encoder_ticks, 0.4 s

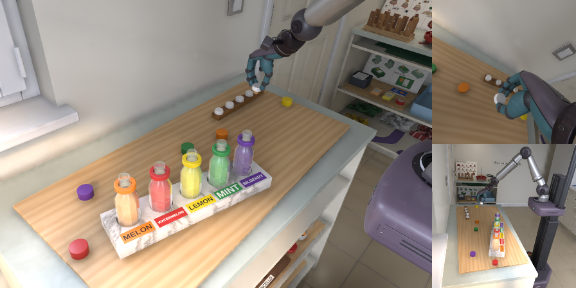R joints 27 36 12 102 -10 5 -1, 595 -136 1026, 1 -1 -100, 99 -16 1, 21, tips 15 27 124, 24 64 126, 6 63 125, -10 42 56, -22 41 51. Torso joints 791. Base. Camera 86 649 1491, 51 -62 -60, -73 -68 7
2352,2455,2182,3212,1938,2110,2037,21,15,27,124,24,64,126,6,63,125,-10,42,56,-22,41,51,791,0,0,2048

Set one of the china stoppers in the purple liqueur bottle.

2280,2318,2207,3373,1949,2087,2052,6,17,46,119,22,53,123,6,54,122,-10,43,56,-21,41,51,791,0,0,2048
